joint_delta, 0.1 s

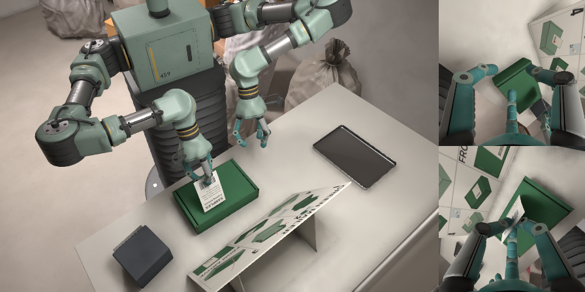R joints 98 28 -95 125 -143 104 58, 478 -76 164, 43 4 -90, -89 -13 -43, 0, tips 0 -8 147, 6 4 147, -6 4 146. L joints 117 33 -119 142 -137 81 102, 411 128 153, 42 -6 -91, 89 21 40, 56, tips 0 36 146, 31 -18 146, -32 -18 147. Torso joints 353. Base. Camera 960 -227 937, -58 24 -78, 44 89 -5

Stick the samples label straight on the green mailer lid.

R468482482529449504555500t500510495i487491492m511493493 L500500500500500500500501t500500500i500500500m500500500 B500500500
